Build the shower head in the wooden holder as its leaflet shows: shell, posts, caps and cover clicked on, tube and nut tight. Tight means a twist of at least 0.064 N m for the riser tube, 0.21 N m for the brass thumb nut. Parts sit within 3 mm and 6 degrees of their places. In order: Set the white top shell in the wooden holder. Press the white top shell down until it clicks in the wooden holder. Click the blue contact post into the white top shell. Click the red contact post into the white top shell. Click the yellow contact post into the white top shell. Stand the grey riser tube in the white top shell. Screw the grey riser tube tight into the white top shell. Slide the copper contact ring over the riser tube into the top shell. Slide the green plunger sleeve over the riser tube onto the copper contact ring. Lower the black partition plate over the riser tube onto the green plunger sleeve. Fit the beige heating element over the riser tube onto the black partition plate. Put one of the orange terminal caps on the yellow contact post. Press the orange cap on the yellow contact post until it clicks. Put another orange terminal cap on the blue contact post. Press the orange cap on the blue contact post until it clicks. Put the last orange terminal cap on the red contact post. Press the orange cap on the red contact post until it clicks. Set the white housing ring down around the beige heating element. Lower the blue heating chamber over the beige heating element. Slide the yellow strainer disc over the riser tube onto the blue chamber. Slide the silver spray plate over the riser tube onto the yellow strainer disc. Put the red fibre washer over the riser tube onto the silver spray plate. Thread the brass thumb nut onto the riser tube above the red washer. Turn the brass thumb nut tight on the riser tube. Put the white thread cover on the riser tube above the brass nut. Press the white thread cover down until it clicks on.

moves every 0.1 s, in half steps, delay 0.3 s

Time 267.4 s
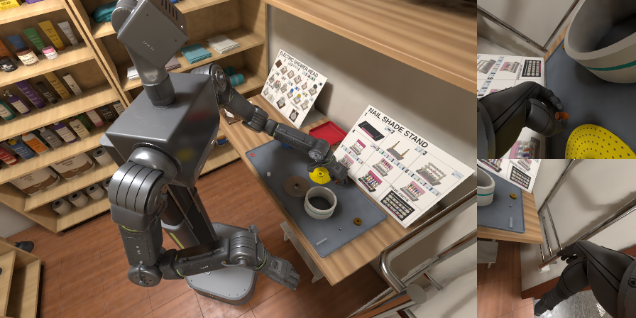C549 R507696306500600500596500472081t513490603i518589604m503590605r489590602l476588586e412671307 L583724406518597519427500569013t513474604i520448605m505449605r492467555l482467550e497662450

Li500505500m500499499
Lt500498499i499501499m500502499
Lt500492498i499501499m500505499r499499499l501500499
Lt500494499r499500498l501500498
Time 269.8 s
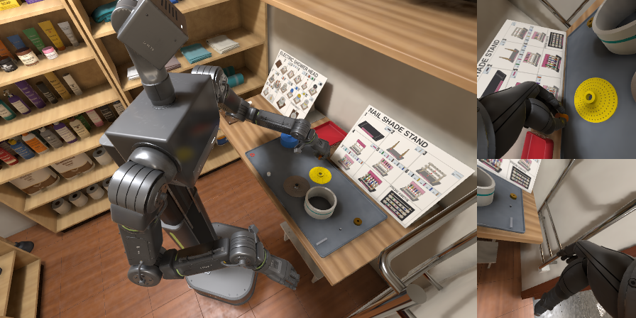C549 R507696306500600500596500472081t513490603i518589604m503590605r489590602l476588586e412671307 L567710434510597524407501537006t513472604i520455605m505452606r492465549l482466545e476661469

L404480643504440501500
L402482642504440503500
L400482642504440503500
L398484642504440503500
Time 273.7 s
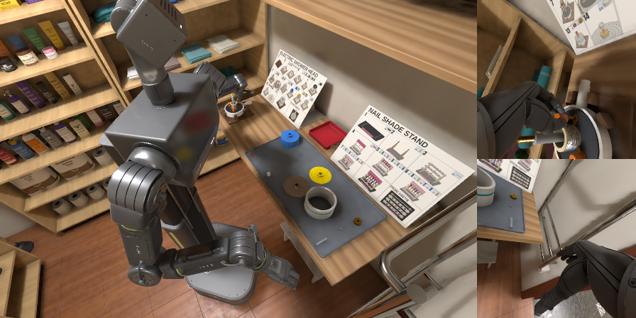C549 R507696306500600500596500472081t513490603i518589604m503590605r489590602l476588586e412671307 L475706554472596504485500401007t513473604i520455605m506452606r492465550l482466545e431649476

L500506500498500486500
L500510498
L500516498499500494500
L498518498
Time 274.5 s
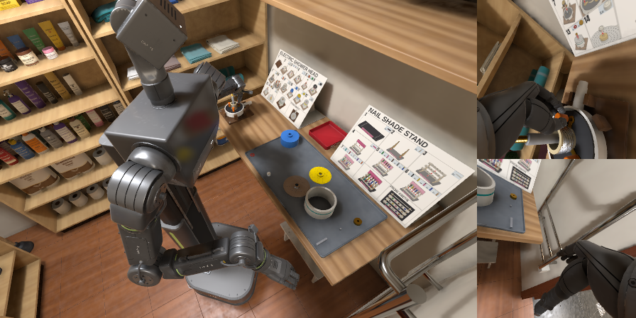C549 R507696306500600500596500472081t513490603i518589604m503590605r489590602l476588586e412671307 L475709554480598503485500401007t513473604i520455605m506452606r492465550l482466545e431650475

Li499501500
hold
hold
hold
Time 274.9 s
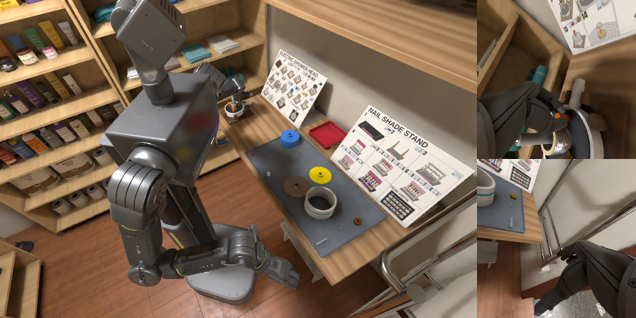C549 R507696306500600500596500472081t513490603i518589604m503590605r489590602l476588586e412671307 L476712554480598503485500401007t513473604i520455605m506452606r492465550l482466545e432651474

hold
Lt500497499m500503499
Lt501500500i501500500m500501500
Lt500501500i500499500m500499500
Lt500502500i500498500m500498500
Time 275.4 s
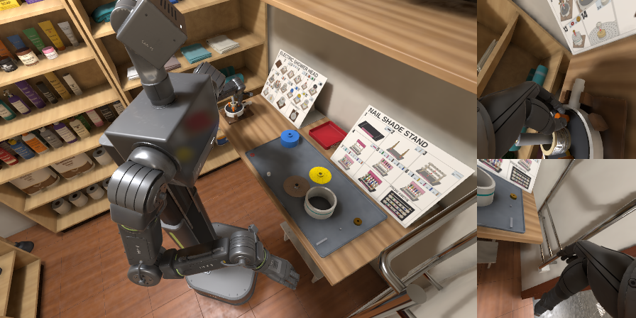C549 R507696306500600500596500472081t513490603i518589604m503590605r489590602l476588586e412671307 L476712554480598503485500401007t513473604i519455605m506452606r492465550l482466545e432651474

Lt500502500i500497500m500497500
Lt500503500i500496500m500497500
Li500492500m500495499r500500502l500500501
Lt499500500r500500503
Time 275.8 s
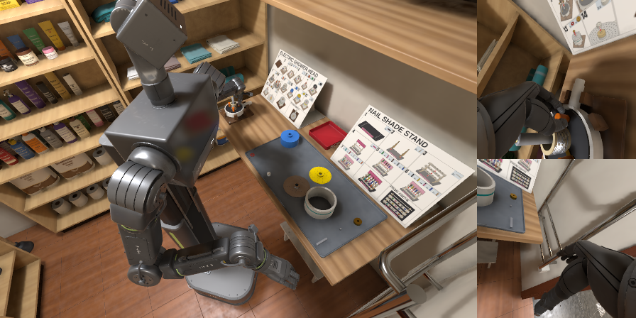C549 R507696306500600500596500472081t513490603i518589604m503590605r489590602l476588586e412671307 L476712554480598503485500401010t513475605i520454605m506450606r492465550l482466545e432651474

Lt500499500l500500501
Lr500500503l500500501
L498494498502500502500l500500501
L496488497501500504500l500500501
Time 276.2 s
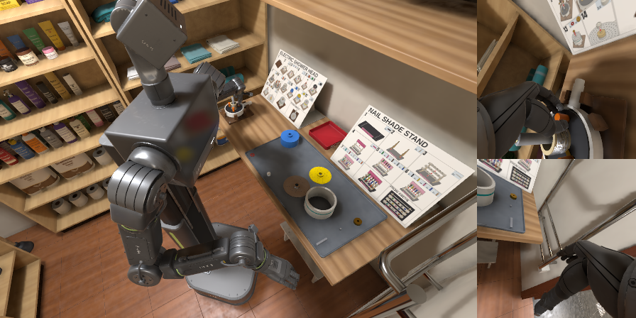C549 R507696306500600500596500472081t513490603i518589604m503590605r489590602l476588586e412671307 L476712554480598503485500401018t513477605i520447605m506445605r492465552l482466546e432651474

L497480495501500508500m500501500r500500501l500500501
L497476495501500508500l500500501
L496480497500500502500t500495500i500504500m500505500r500501501l500501503
L496488497500500490500
L494494499497500481500t500495500i500504500m500505500
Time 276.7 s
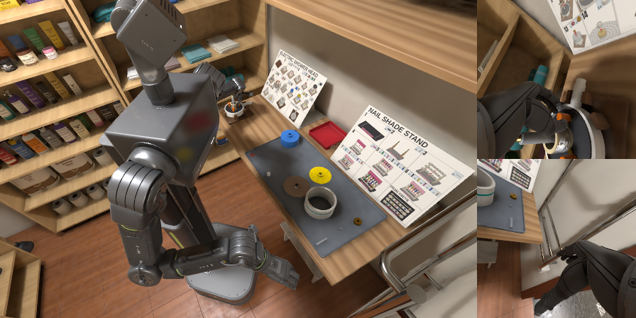C549 R507696306500600500596500472081t513490603i518589604m503590605r489590602l476588586e412671307 L475710554477597504485500401018t513476605i520446605m506445605r492465554l482466547e431650475

L494498499496500475500t500495500i500505500m499505500
L494498499497500471500t500495500m500505500
L494500499497500469500t500495500i500505500m500505500
L496504499496500475500t500495500i500505500m500505500
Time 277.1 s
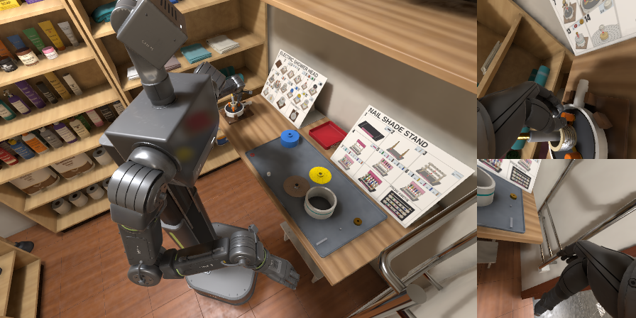C549 R507696306500600500596500472081t513490603i518589604m503590605r489590602l476588586e412671307 L475708554482598503485500401008t513471605i520450605m506450605r492466555l482467550e429650474

L496510497i500505500
L498516498t500495498i500502499m500502499
L498522498500500498500t501488496i499505498m499505498r500500498l501500498
L500524498t500490496m500504499
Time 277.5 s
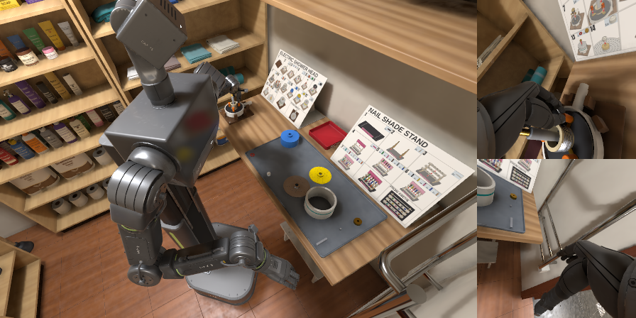C549 R507696306500600500596500472081t513490603i518589604m503590605r489590602l476588586e412671307 L474709554498600500485500401000t513465605i520456606m505457605r492466555l482467550e427650472

Lt501491497i499503499r500500497
Lt501491497i499503499l500500498
L500520502t501490497r500500498
L500512500t501488496i499504498m499503499l500500498e498498502
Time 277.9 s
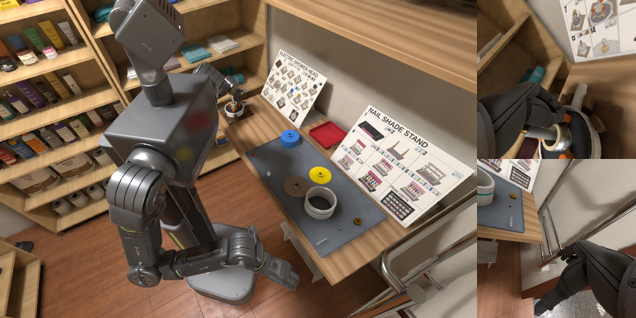C549 R507696305500600500596500472081t513490603i518589604m503590605r489590602l476588586e412671307 L474710553500600501485500401000t512464605i520458605m505459604r492466554l482467549e427651471

L500500500t501487495i499505498r500499498
L500494502499500506500t501490496i499503498m500502499r500499499
L502492500502500514500t501499499i500497500m500495501r500500501l500500501
L502492500504500523500t500509500i500491500m500488501r500502503l500500503
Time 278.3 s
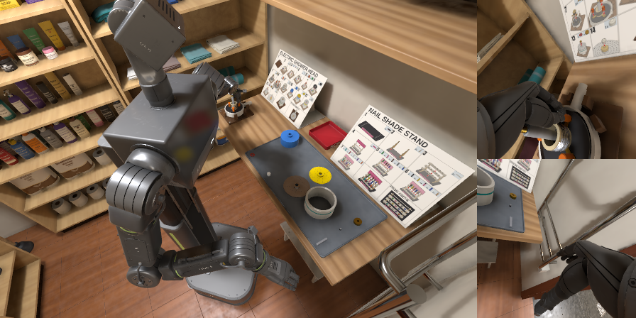C549 R507696305500600500596500472081t513490603i518589604m503590605r489590602l476588586e412671307 L474710553500600500485500401000t513464605i520458605m505460604r492466551l482467546e427650472

L505492497506500527500t499512500i501489500m500487501
L505494497505500529500i500491501r500500502l500500502
L507494497505500529500l500500502
L504500499504500525500t500503500m500499500r500499501
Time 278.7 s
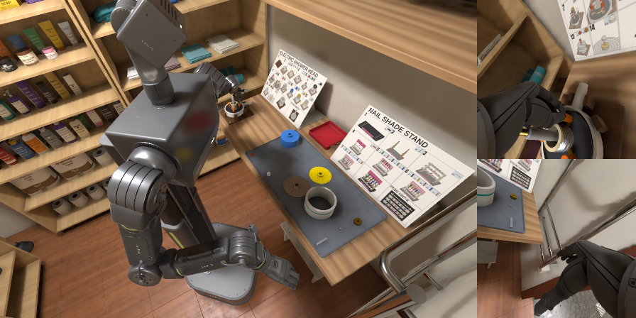C549 R507696306500600500596500472081t513490603i518589604m503590605r489590602l476588586e412671307 L474709554493600501485500401000t513465604i520454605m505455604r492467552l482467547e427650472

L502508498i499500500r499500501
L500518498r499500501
L498522498
L500518498
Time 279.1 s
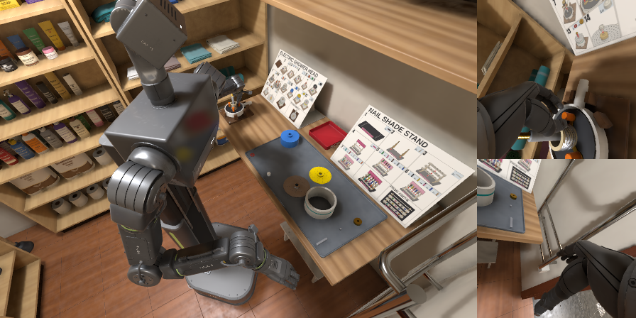C549 R507696306500600500596500472081t513490603i518589604m503590605r489590602l476588586e412671307 L475708554476597504485500401018t512476604i520445606m505445605r492467554l482467550e431650475

L500510498
L500504498
hold
Lt500496500i500506499m500505500
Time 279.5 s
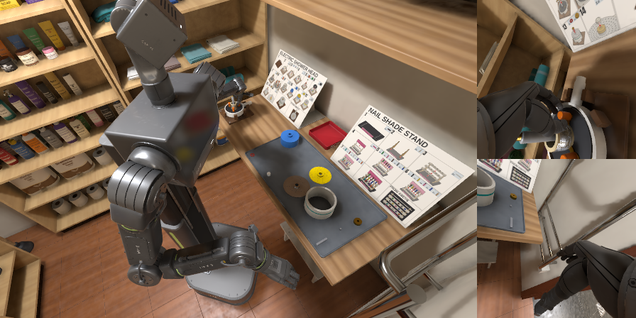C549 R507696306500600500596500472081t513490603i518589604m503590605r489590602l476588586e412671307 L475712554474597504485500401018t512476604i520445606m505445605r491467555l482467550e432650475

hold
Lt500496500i500506500m500505500
Lt500496500i500504500m500505500
Lt500498500m500503500
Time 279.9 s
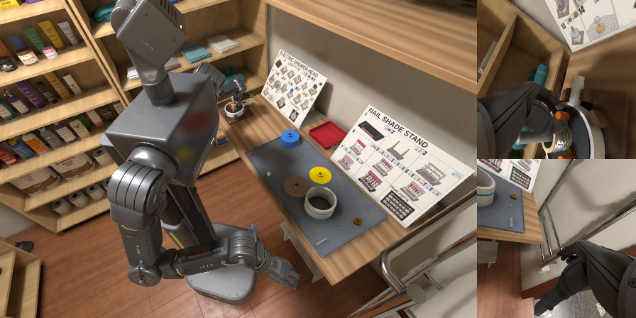C549 R507696306500600500596500472081t513490603i518589604m503590605r489590602l476588586e412671307 L475712554474597504485500401014t512474604i520448605m505448605r491467555l482467550e432651475

Lt501495499i500502499m500502499l500500499
Lt501490496i499504498m500504497r500499498l500500498
Lt501485494i499506497m500506496r500500497l501500498
L500496498t501487495l501500498
L500492498t501487496i498507498m499507497r500500498l501499498
L500488498i498507498r500500498l501500498
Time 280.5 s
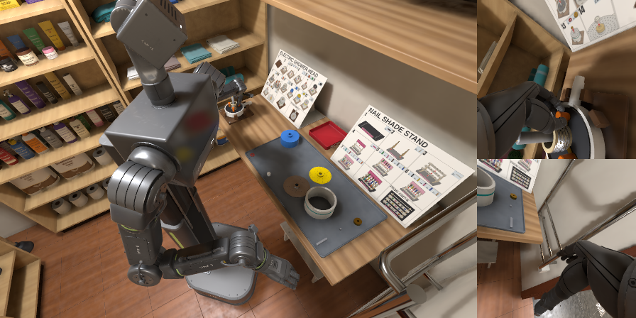C549 R507696306500600500596500472081t513490603i518589604m503590605r489590602l476588586e412671307 L475712554474597504485500401008t513471604i520452605m505451605r491466554l482467550e432651475

Lr500500498l500500498
Lt501486495r500500498l500500498
hold
Lr500499498l500499498
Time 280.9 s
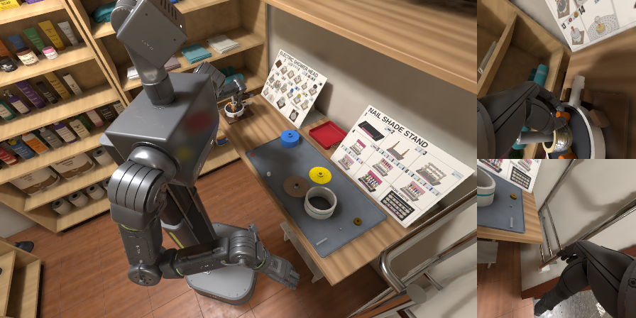C549 R507696306500600500596500472081t513490603i518589604m503590605r489590602l476588586e412671307 L475712554474597504485500401007t513471604i520452605m505452605r492466551l482467547e432651475

hold
Lt500490497i499506498m500505498
Lt500496499i500502499m500502499r500500501l500500501
Lt500501500i500499500m500499500
Lt500501500i500498500m500499500r500501501
Lt500501500i500498500m500498500l500501500
Lt500502500i500498500m500498500
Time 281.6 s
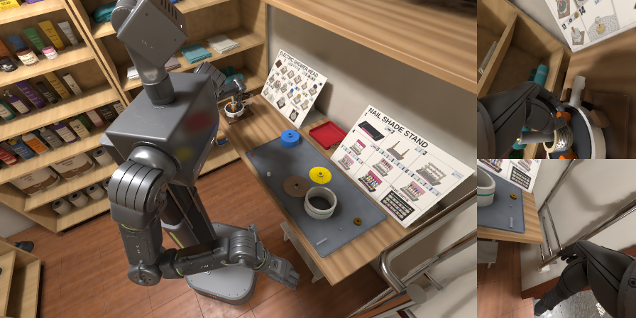C549 R507696306500600500596500472081t513490603i518589604m503590605r489590602l476588586e412671307 L475712554474597504485500401008t513472605i520452605m505451605r492466549l482466544e432651475

Lt500504500i500495500m500495500r500500501l500500501
Lr500500502l501500503
Lr500500504
Lr500499503l501501503
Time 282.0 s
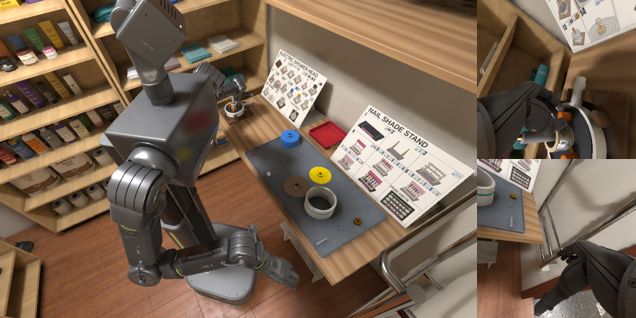C549 R507696306500600500596500472081t513490603i518589604m503590605r489590602l476588586e412671307 L475711554474597504485500401014t513475605i520448605m505448605r492467550l481467545e432650475

L501496496r500499503
L503480492500502500500r500500502
L512462486500504500500r500500502l500500501
L538452466498514498500
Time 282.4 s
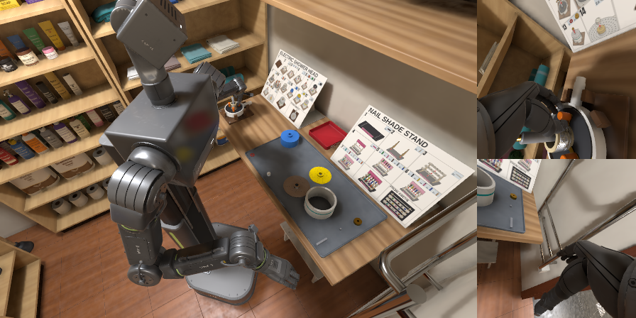C549 R507696306500600500596500472081t513490603i518589604m503590605r489590602l476588586e412671307 L475711554474597504485500401019t513477605i520445605m505445605r492466553l482467548e432650475

L566450442498526498500t500502500i500498500m501498500e482490499
L595456416496538497500e486492500
L614462397494548497500t500501500
L622468384495554495500
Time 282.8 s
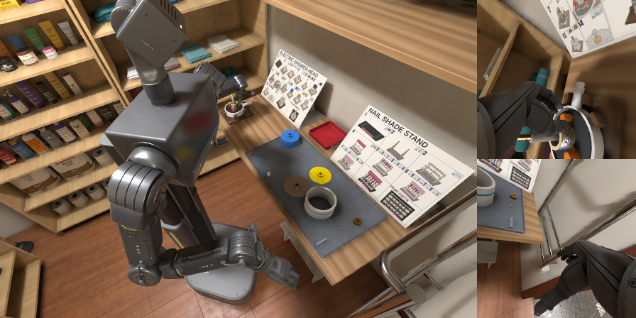C549 R507696306500600500596500472081t513490603i518589604m503590605r489590602l476588586e412671307 L480705549475597506478500402020t513477605i520444605m505444605r492466555l482467550e429649475

L623474378495556495500
L622478372493556495500
L619482367492556497500e524502514
L613484364492558497500
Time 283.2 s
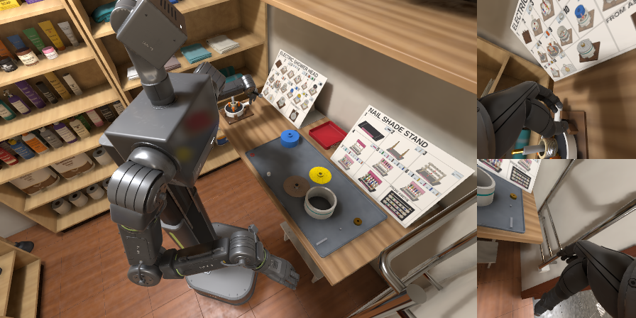C549 R507696306500600500596500472081t513490603i518589604m503590605r489590602l476588586e412671307 L497699534479597510455499411023t513478605i520443605m506443606r492466555l482467550e429649474

L610486360492558497500
L604488357490560496500
L600488354490560498500
L595490349490560498500
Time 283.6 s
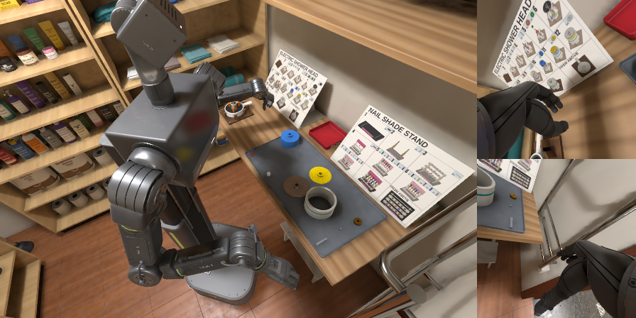C549 R507696306500600500596500472081t513490603i518589604m503590605r489590602l476588586e412671307 L517697513484598513429497430023t513478605i520443605m506443606r492466555l482467550e432650476

L590492346490560498500e572504520
L584494343492560501500e578502519
L578494340492560501500
L572494339492560501500
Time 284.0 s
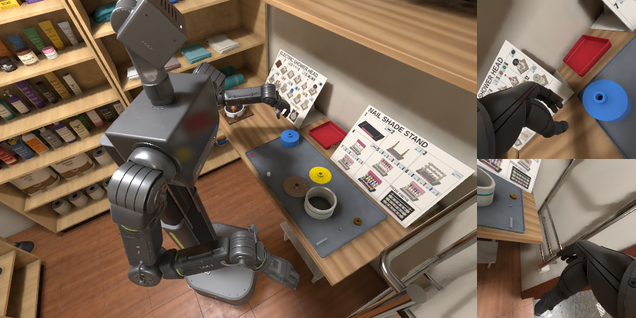C549 R507696306500600500596500472081t513490603i518589604m503590605r489590602l476588586e412671307 L536695485489599513408495462023t513478605i520443605m506443606r492466555l482467550e444651479

L569496337492560501500
L561498334491560503500
L557498333491560503500
L549500332491560503500
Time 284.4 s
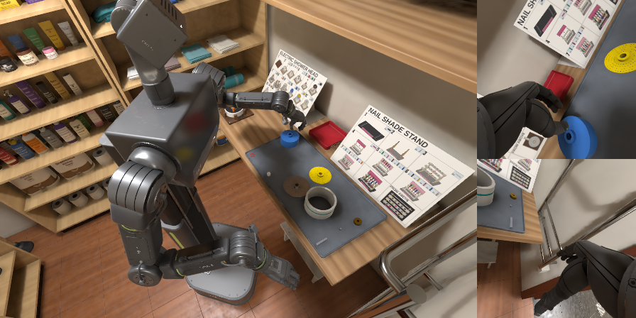C549 R507696306500600500596500472081t513490603i518589604m503590605r489590602l476588586e412671307 L547695462492599513401493491023t513478605i520443605m506443606r492466555l482467550e455652481

L544500329491560503500
L538502328493558505500
L532504325493558505500
L528504324493558503500
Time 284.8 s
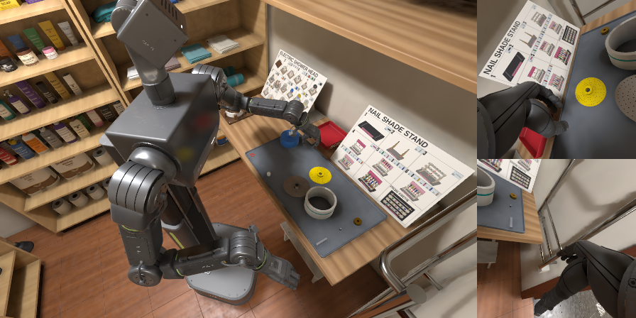C549 R507696306500600500596500472081t513490603i518589604m503590605r489590602l476588586e412671307 L558695431494599511405491529023t513478605i520443605m506443606r492466555l482467550e476656474

L522506323493558503500e593508412
L516510324495556503500e590500407
L511514328495554505500
L507518343497548506500
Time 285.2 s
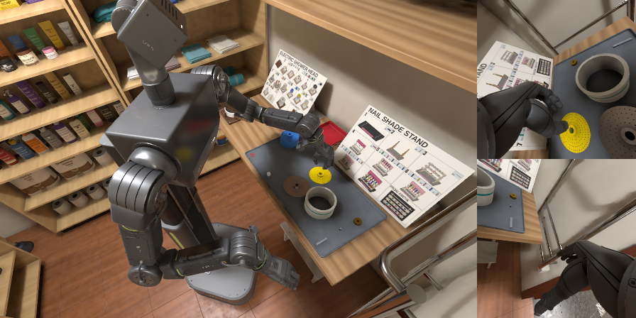C549 R507696306500600500596500472081t513490603i518589604m503590605r489590602l476588586e412671307 L563696402494599510420489559023t513478605i520443605m506443606r492466555l482467550e492660460

L502520365497542504500
L500522399498532502500
L499522431498522500500
L498516463
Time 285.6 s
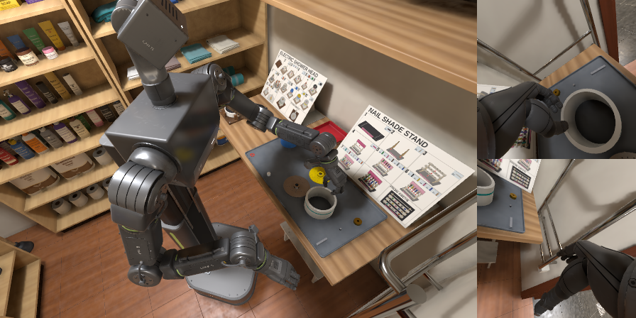C549 R507696306500600500596500472081t513490603i518589604m503590605r489590602l476588586e412670307 L565699378493599511438487577023t513478605i520443605m506443606r492466555l482467550e502660447

hold
hold
L498500500
hold
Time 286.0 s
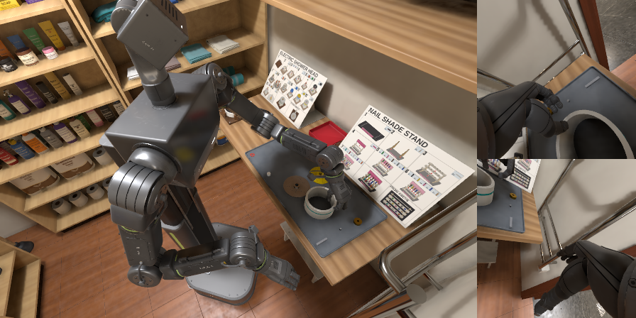C549 R507696306500600500596500472081t513490603i518589604m503590605r489590602l476588586e411670307 L565703366494599511448487584023t513478605i520443605m506443606r492466555l482467550e506659437

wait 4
L497500504
hold
hold
L498498502
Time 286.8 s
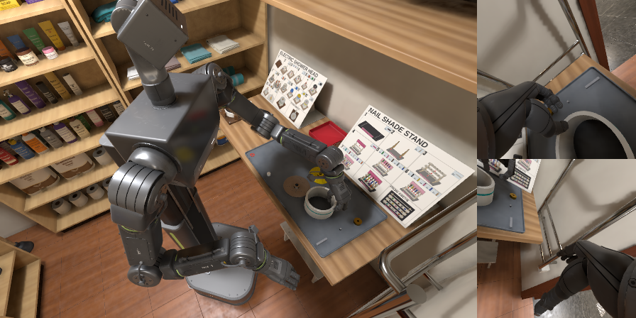C549 R507696306500600500596500472081t513490603i518589604m503590605r489590602l476588586e411670307 L565703366494599511448488585023t513478605i520443605m506443606r492466555l482467550e506659436

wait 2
L498516500
L498534498
L498548498
L500550498
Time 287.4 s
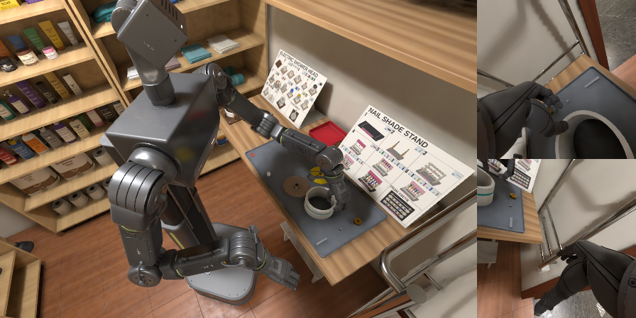C549 R507696306500600500596500472081t513490603i518589604m503590605r489590602l476588586e411670307 L565703366494599511448488585023t513478605i520443605m506443606r492466555l482467550e506660437

L500544500
L498532502
L498518502
hold
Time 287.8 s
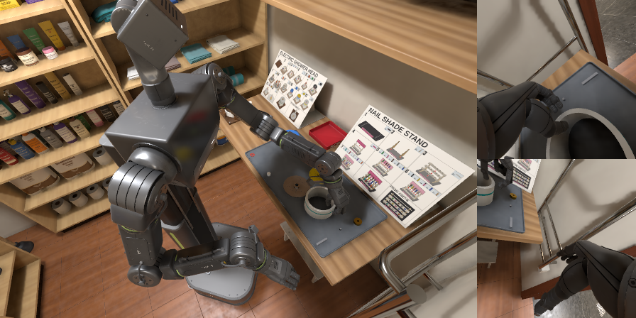C549 R507696306500600500596500472081t513490603i518589604m503590605r489590602l476588586e411670307 L565712366494599511448488585023t513478605i520443605m506443606r492466555l482467550e505661435

hold
Lt500496500i500503500m500503500
Lt500494500i500506500m500506500
hold
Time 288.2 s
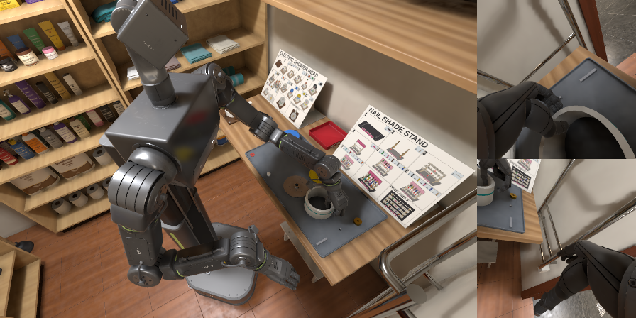C549 R507696306500600500596500472081t513490603i518589604m503590605r489590602l476588586e411670307 L565714366494599511448488585023t513478605i520443605m506443606r492466555l482467550e505661434

Lt500495500i500506500m500506500
Lt500495500i500506500m500506500
Lt500495500i500506500m500506500
Lt500495500i500506500m500506500
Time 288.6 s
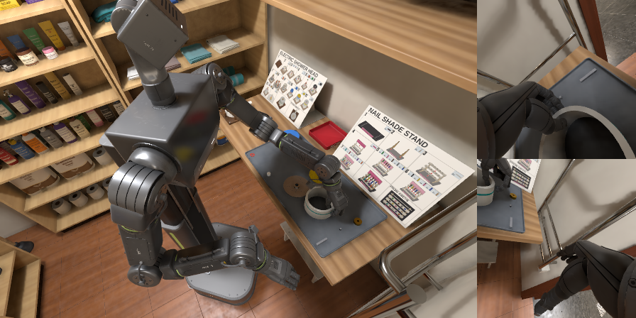C549 R507696306500600500596500472081t513490603i518589604m503590605r489590602l476588586e411670307 L565714366494599511448488585012t513473605i520448606m506448606r492466555l482467550e505661434

L498500502i500501499m499501499
Lt501484493i498509496m499508495r500500499l500500499
Lt504470483i496516492m498515490r500500497l500500498
Lt506461473i494522488m498521486l501500498
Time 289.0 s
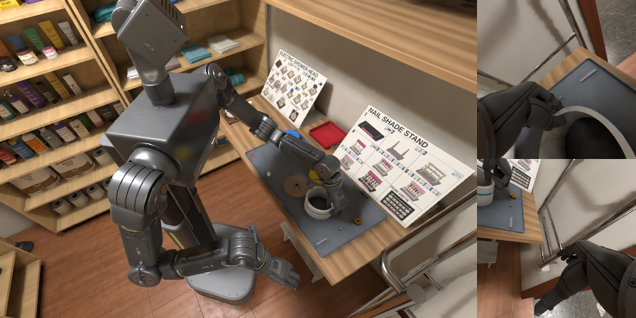C549 R507696306500600500596500472081t513490603i518589604m503590605r489590602l476588586e411670307 L565714366494599511448488585003t513469605i521453606m506453606r492466555l482467550e505661434

Lt506463474m498520487l501500498
Lr500500498l501500498
Lt506463475r500500498
Li495520489r500500498l500500498
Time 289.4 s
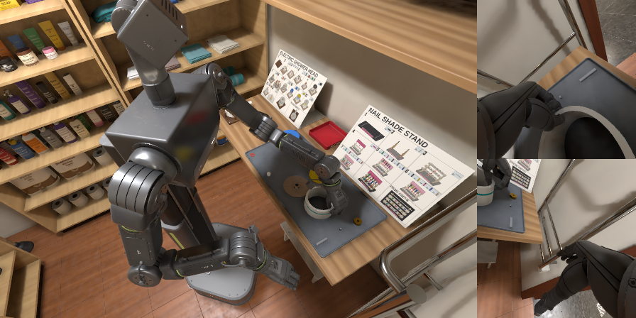C549 R507696306500600500596500472081t513490603i518589604m503590605r489590602l476588586e411670307 L565714366494599511448488585000t512467604i520454605m505454605r492466553l483467548e504661434

hold
Lr500500498l500500498
L498488502
L498472502
L499448516500496500500r500499498l500499499
L499428542500490500500
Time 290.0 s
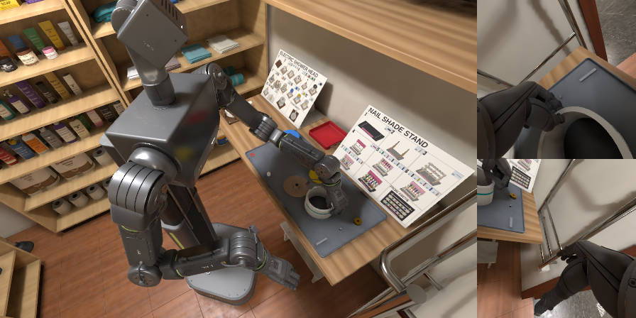C549 R507696306500600500596500472081t513490603i518589604m503590605r489590602l476588586e411670307 L565714366494599510448488585000t512467604i520455605m505454605r492466550l482467545e504661434

L496418574500482502500
L494422602500474502500
L493428620500470500500e487472607
L489436630502466500500m499520488r499499499l500499500e483462617
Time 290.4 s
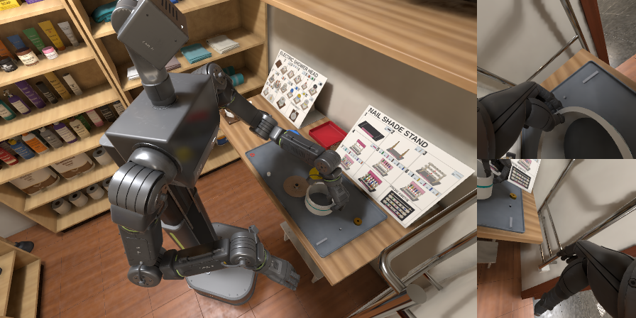C549 R507696306500600500596500472081t513490603i518589604m503590605r489590602l476588586e411670307 L565706370494599510445488583000t512467604i520455605m505454605r492466548l482466543e504660441

L486442636502466502500e484444627
L484446637502464502500e474438621
L482450637500464502500e463436616
L478454636500464502500
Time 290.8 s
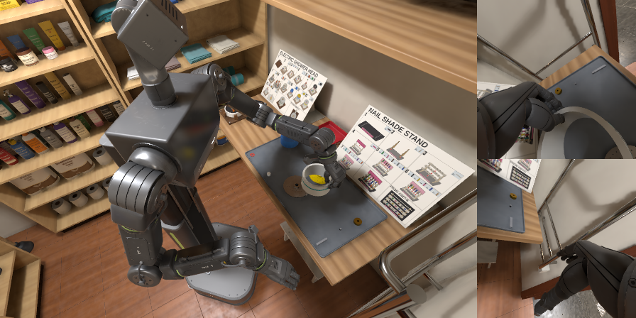C549 R507696306500600500596500472081t513490603i518589604m503590605r489590602l476588586e411671307 L564695387493599509433489574000t512467604i520455605m505454605r492465547l482466543e502657455

L474456638502462502500
L472458639502462502500
L469460641502462500500
L465462640502460500500
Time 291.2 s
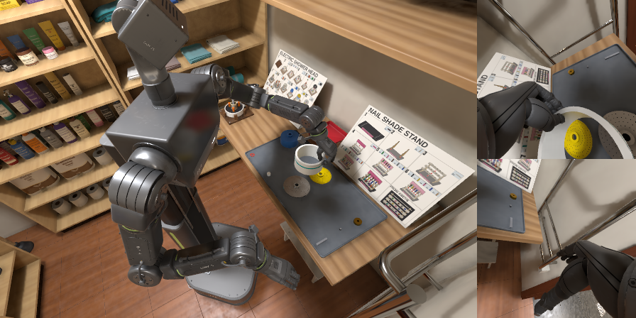C549 R507696306500600500596500472081t513490603i518589604m503590605r489590602l476588586e412671307 L561686412491599506418489556000t512467604i520455605m505454605r491465547l482465543e493644479

L462464634502462500500e431390576
L459464627502462502500e417432551
L458466625502464502500e399488526
L453468628502462502500e385522508
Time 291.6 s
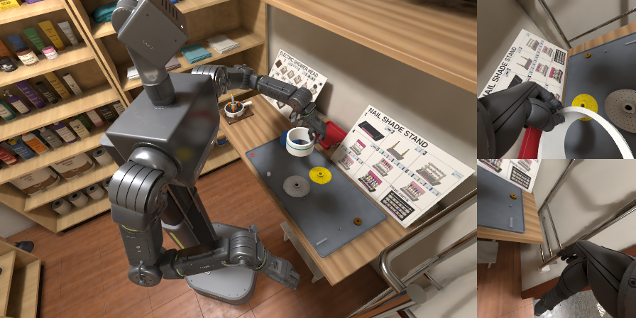C549 R507696306500600500596500472081t513490603i518589604m503590605r489590602l476588586e412671307 L557681433490599504408489539000t512467604i520455605m505454605r491465547l482465543e485631491

L448468635504460501500e383532495
L441470638504458501500e388528488
L437472638504458503500
L434476635504458503500
